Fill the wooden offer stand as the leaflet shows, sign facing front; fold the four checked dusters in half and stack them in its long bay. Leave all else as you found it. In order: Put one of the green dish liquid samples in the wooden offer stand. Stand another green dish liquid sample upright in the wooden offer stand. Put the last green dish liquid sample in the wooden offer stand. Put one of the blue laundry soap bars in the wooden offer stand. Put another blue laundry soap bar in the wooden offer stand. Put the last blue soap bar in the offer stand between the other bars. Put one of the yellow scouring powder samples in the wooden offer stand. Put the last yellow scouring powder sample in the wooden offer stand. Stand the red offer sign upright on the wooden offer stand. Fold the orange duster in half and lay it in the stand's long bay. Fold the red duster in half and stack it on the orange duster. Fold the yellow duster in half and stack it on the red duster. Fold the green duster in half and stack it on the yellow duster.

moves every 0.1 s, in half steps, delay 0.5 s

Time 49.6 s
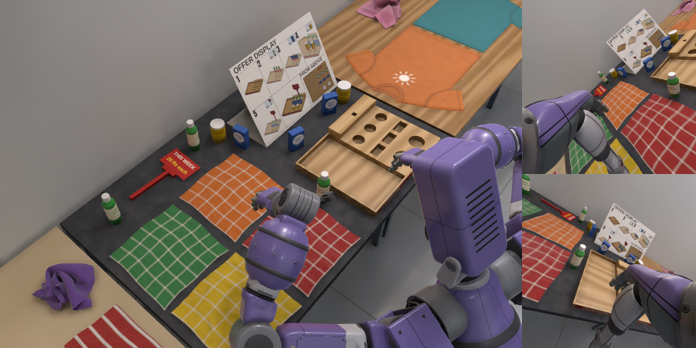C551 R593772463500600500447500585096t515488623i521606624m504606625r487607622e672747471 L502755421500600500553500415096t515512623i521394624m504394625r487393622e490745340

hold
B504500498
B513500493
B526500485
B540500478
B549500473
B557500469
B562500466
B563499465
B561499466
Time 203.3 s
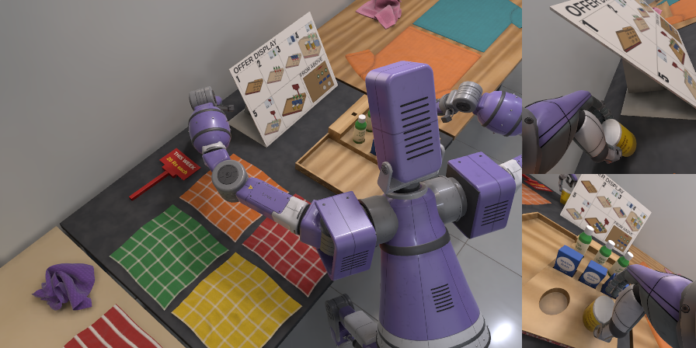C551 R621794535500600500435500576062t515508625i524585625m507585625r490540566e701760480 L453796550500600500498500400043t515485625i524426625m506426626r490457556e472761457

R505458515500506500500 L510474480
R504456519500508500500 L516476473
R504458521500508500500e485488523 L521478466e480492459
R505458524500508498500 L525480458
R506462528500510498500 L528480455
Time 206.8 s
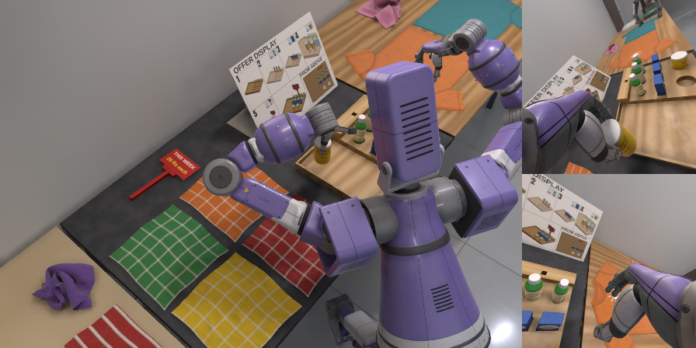C551 R625759566500600500459500591062t515508625i524585625m507585625r490540566e682754504 L539770499500600500491500400043t515485625i524426625m506426626r490457556e470744447

L556504514
L555504520500502498500
L555504522
L555504522
L555502522
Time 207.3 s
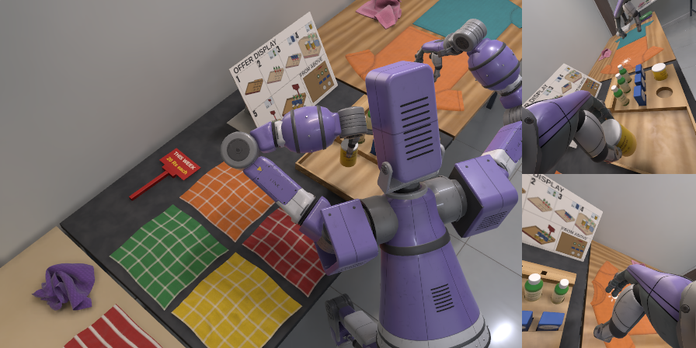C551 R626759566500600500459500591062t515508625i524585625m507585625r490540566e682754504 L558769496499600500490500401043t514485625i525426625m507426626r490457556e482735462

L553504521
L553504521t502485498i498506499m499508497
L553504521
L555504522e553490521
L553504521
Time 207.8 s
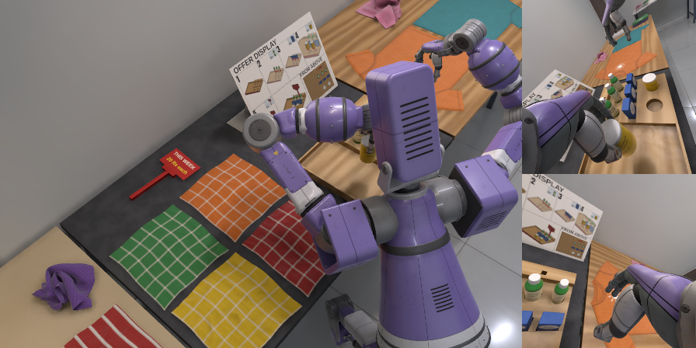C551 R625759566500600500459500591062t515508625i524585625m507585625r490540566e682754504 L572771500500600500489500401043t514485625i525426625m507426626r490457556e495732473

L549504520
L545506521
L541510521
L535512519
L527514518t500485498m500507498
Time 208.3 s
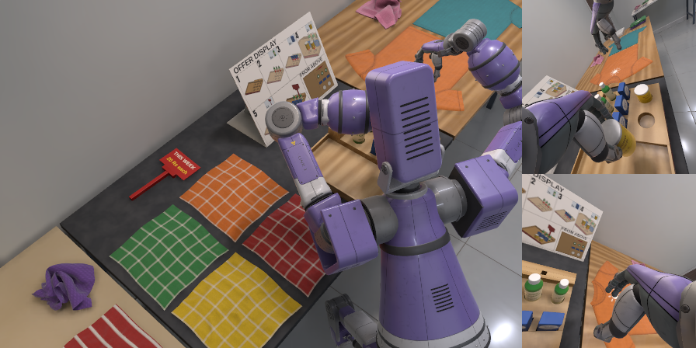C551 R625759566500600500459500591062t515508625i524585625m507585625r490540566e682754504 L588772507500600500489500401043t515485625i523426625m506427625r490457556e510730481

L521516517
L519518518
L517518518e520502504
L513518515e514496501
L512518511e513492499
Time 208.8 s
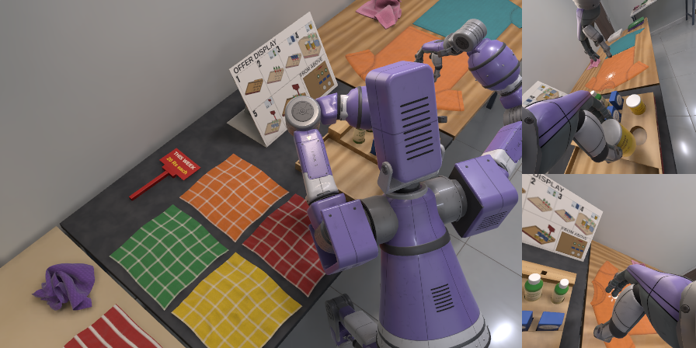C551 R626759566500600500459500591062t515508625i524585625m507585625r490540566e682754504 L600774512500600500489500401043t516485625i523426625m506427625r490457556e521731485

L509518508e509492498
L505518505t499485497i500506499e506496499
L502518502e504500501
L500518500e500504502
L500518500e501510504
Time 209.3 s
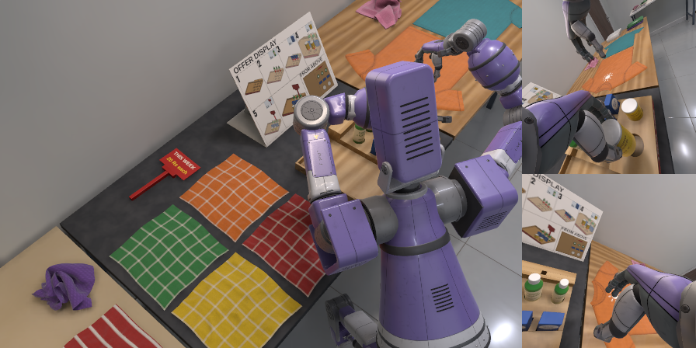C551 R626760566500600500459500591062t515508625i524585625m507585625r490540566e682754504 L605779517500600500489500401043t515485625i523426625m506427625r490457556e526732487

L500514500
L500508500
hold
hold
hold
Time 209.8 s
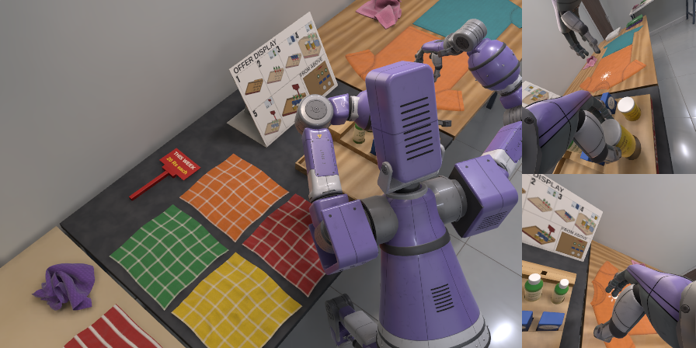C551 R626759566500600500459500591062t515508625i524585625m507585625r490540566e682754504 L606785518500600500489500401043t514485624i524426625m506426625r490457556e528732487

L500502500
L500508500t502486498m500508498
L500508500
L500504500
hold
hold
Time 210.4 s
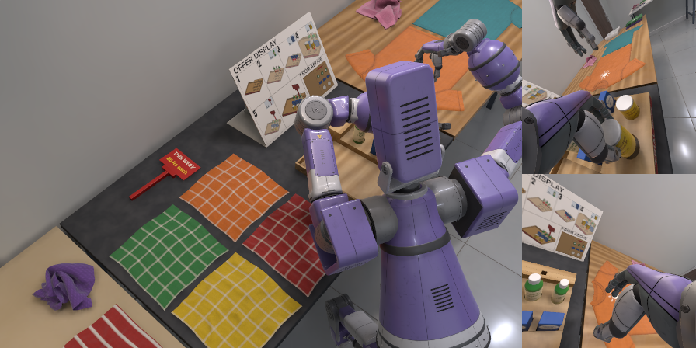C551 R626759566500600500459500591062t515508625i524585625m507585625r490540566e682754504 L607787518500600500489500401043t514485624i524426625m506426625r490457556e528733488

L500500500
hold
hold
L500500500
L500502500
L500504500502498502500
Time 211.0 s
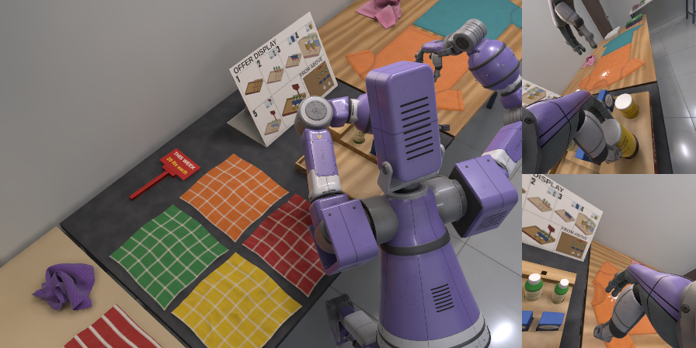C551 R626759566500600500459500591062t515508625i524585625m507585625r490540566e682754504 L606788518500600500489500401043t515485624i524426625m506427625r490457556e528734488

L500506500
L502508500502500502500
L502512500
L500512500502500502500
L500512500
L500514500
L500516500
